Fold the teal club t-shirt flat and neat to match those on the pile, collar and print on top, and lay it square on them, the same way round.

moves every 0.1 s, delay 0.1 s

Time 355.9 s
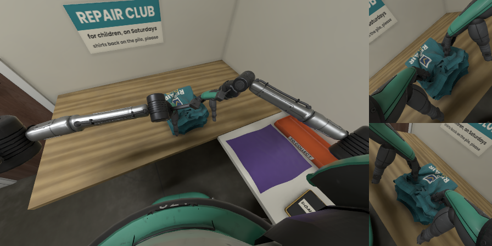C554 R526609342493598484430507571096t515490624i521604625m504605625r487605622l473600605e607563275 L493609328516599495509493401096t515511623i521396625m504395626r487395622l473398604e406556276 E491549

R505499490 L505499490e502498502
R506499488 L505500489
R506500487 L505499489
R506501487 L506500488
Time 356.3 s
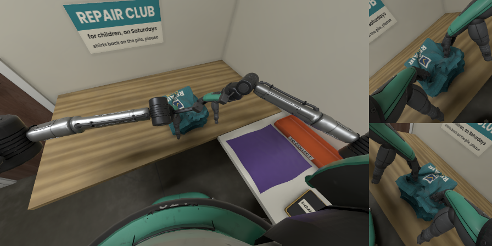C554 R528609338493598484430507571096t515490624i521604625m504605625r487605622l473600605e610562272 L495609324516599495509493401096t515511623i521396625m504396626r487395622l473398604e406556277 E491549

R506500487 L506500487
R507500486 L506501486
R507500485 L507501486m501500499
R507500483500500500500 L508500484
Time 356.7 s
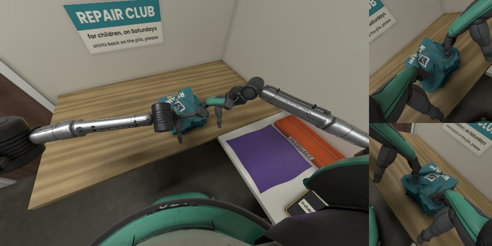C554 R530609333493598484430507571096t515490624i521604625m504605625r487605622l473600605e614559268 L497609320516599495509493401096t515511623i521396625m504396626r487395622l473398604e407557277 E491549

R508499483 L508499483
R507497484 L507497484
R506495487 L506495487m500501501
R503490492500500500500 L503490493m499500501e503495504
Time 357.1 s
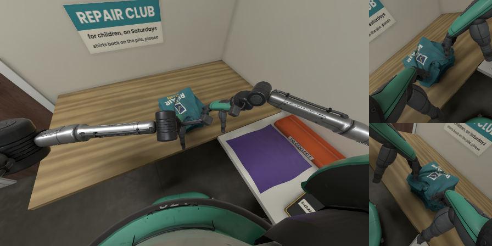C554 R533608327494599484430507571096t515490624i521604625m504605625r487605622l473600605e618554264 L500608313516599495509493401096t515511623i521396625m505396624r487395622l473398604e409559277 E491549

R502485497 L501486497
R500482500 L500482500
R500481500 L500481500
R499482501 L500481501
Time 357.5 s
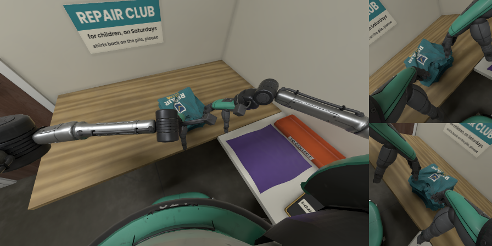C554 R534603325494599484430507571096t515490624i521604625m504605625r487605622l473600605e620550262 L501603311516598495509493401096t515511623i521396625m504396625r487396622l473398604e409557278 E491549

R499483502 L499483502
R498485504 L498485504
R497487505 L497487506
R496488507 L496488508
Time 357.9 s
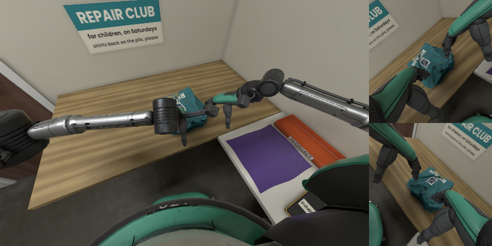C554 R534597325494599484430507571096t515490624i521604625m504605625r487605622l473600605e620549264 L501597312516598495509493401096t515511623i521396625m504396625r487396622l473398604e409555279 E491549

R496488509 L496488509
R496489510 L496489510
R495490510 L495490510
R495492510 L495492510
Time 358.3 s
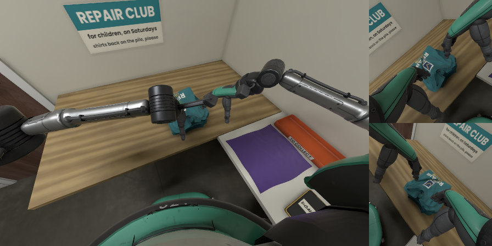C554 R532592329493599484430507571096t515490624i521604625m504605625r487605622l473600605e618551267 L499592315516598494509493401096t515511623i521396625m504396625r487396622l473398604e408553280 E491549

R495492510 L495492510e497492501
R496493510 L495494509
R496494509 L496494509
R496495508 L497496508
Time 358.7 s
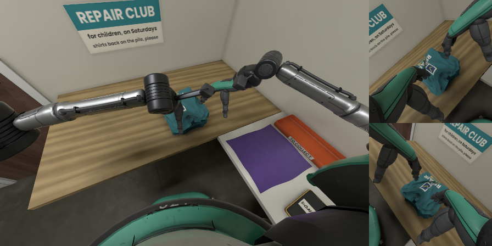C554 R530589333493598484430507571096t515490624i521604625m504605625r487605622l473600605e615554271 L497589319516599495509493401096t515511623i521396625m504396625r487396622l473398604e407550280 E491549

R496496506 L497496507
R498498504
L499498501
hold
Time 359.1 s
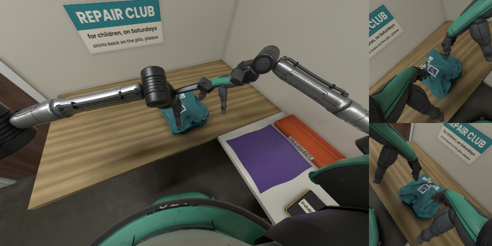C554 R529587336493599484430507571096t515490624i521604625m504605625r487605622l473600605e612555273 L496587322516598494509493401096t515511623i521396625m504396625r487396622l473398604e407549280 E491549

hold
hold
R503500503501499501500t500508501i500493501m500494500r500494500l499494503 L495501500502501500500t500491501i500508501m500505500r500505500l500505503
R507501507503498502500t500513501i500487501m500489500r500489500l499489504 L490502499504503500500t500486501i500514501m500511500r500511500l500509504
R511502511504497504500t500513500i500488500m500488500r500488500l500489504 L485503498505504500500t500486500i500513500m500512500r500512500l500510505
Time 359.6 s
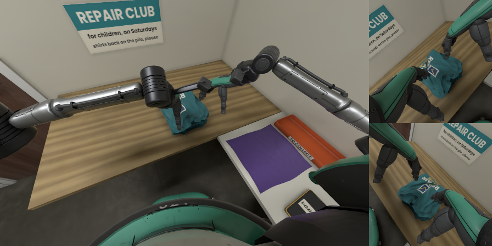C554 R529588336493599484430506571096t515492624i521602625m504603625r487604622l473598605e613555273 L496587322516599495508494401096t515509624i521398625m504397625r487397622l473399604e406549280 E491549

R513503512505497505500t500510499i500490499m500488500r500488500l500497501 L483503498506505500500t500489500i500510500m500512500r500512500l500507502
R516504514505496506500t500501500i500501500m500499500r500493500l500501500 L479504498508506500500t500495500i500504500m500510500r500505500l500505501
R517504516506495506500t500513500i500493500m500494500r500493500l500498500 L477504498509506501500t500496500i500504500m500505500r500505500
R519504518507495507500t500504500i500496500r500497500 L474505498509507500500t500496500i500501500m500499500r500504500
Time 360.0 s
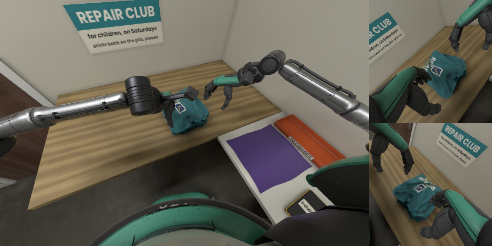C554 R534589341487599490426497567069t515505624i521589625m504590625r487589622l472590609e615554270 L489589322516599503502503400065t515493624i521413626m504412625r488411622l473412609e398549273 E491549

R520505519507495507500i500497500r500497500 L473505498510508500500t500489500i500504500m500500499e471495468
R521505520507494507500t500504500i500498500r500499500e503499494 L471505498511508500500t500499500i500501500m500501500e471493464
R521505520508494507500t500499500i500499500m500499500 L472505498511508500500t500494500i500505500m500505500
R521505520508494508500i500499500m500499500 L472505498510508500500t500505500i500499500m500502500
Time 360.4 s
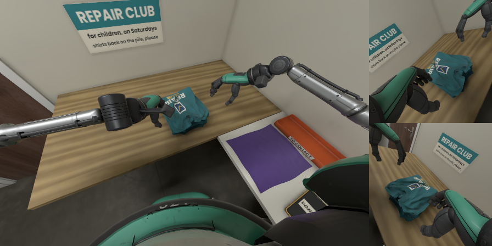C554 R541591349478598498422484561060t515511624i521585626m504585625r487585622l473587609e617553267 L478591322517597515492517402056t515486625i521416626m504414625r488415622l473413609e386548261 E491549

R521506520507495508500 L472506497510507500500i500499500
R520505519507495507500 L473505498510507500500m500499500
R518505518507495506500 L475505498509507500500
R516505515506495506500 L478504498508506500500
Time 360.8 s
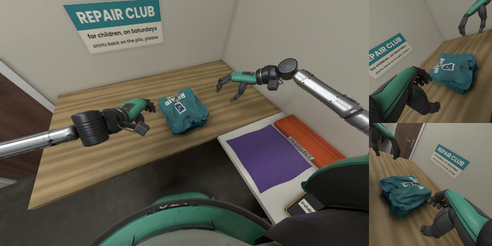C554 R549593357468594506420470552060t515510624i521584626m504585625r487585622l473587609e616557266 L467593322519594527481530407059t515490625i521416626m504416625r488415622l473413609e378545245 E491549

R514504514505496505500 L480503499508505500500
R513503512504497504500 L484503500506504500500
R510503510503497503500 L487503500505504500500
L492501500
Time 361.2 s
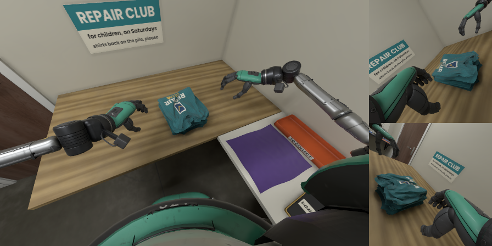C554 R555594363460591511420460545060t515510624i521584626m504585625r487585622l473587609e612562269 L459594322521591535474540412060t515490625i521416626m504416625r488415622l473413609e374543234 E491549

hold
R501499500 L500500500
hold
R501499500501500500500
